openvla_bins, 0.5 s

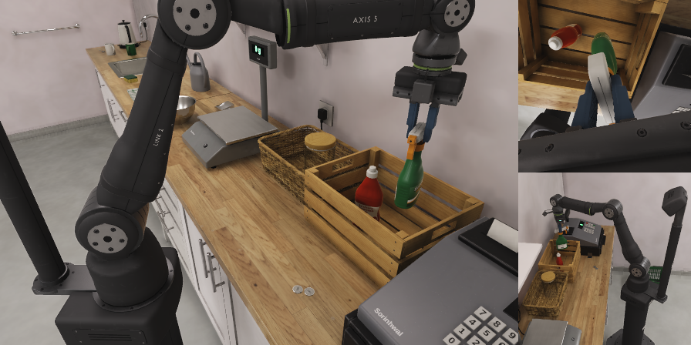R 314 -77 708, 5 85 52, 81 27 -52, 20. Camera 630, -5 -86 -51

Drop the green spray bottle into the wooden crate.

132 203 173 128 128 128 41
